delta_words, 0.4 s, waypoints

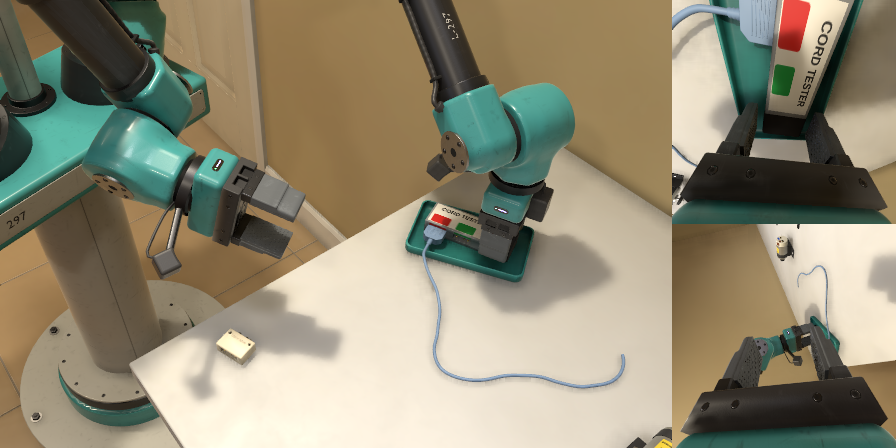R -55 563 544, 92 26 -28, -25 97 9, 60. L 233 698 657, 1 100 -1, 48 1 88, 59. Camera 731, 0 72 69, 100 -1 0

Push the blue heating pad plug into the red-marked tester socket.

R right 0 L up 73 tipaway 0 open 35
